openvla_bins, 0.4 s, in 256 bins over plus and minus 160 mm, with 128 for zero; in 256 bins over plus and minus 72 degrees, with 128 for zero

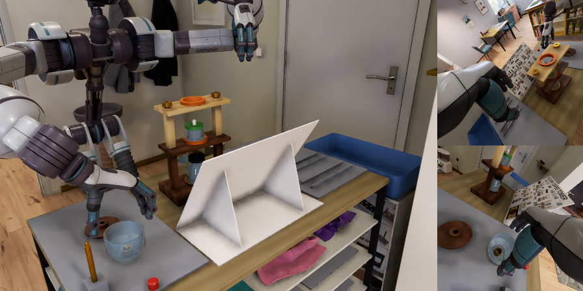R -232 177 831, 5 92 39, 80 -27 53, 108, tips 21 -7 153, 30 122 155, 6 122 155. L 83 -316 1204, 3 92 38, -17 -37 91, 59, tips 21 -18 153, 34 -98 154, 9 -98 154. Base. Camera 588, -3 -93 -38

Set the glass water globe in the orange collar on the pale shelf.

129 150 137 128 128 128 232 128 128 128 128 128 128 128 128 128 128 128 128 128 128 128 128 128 128 128 128 128 128 128 128 128 128 128 128
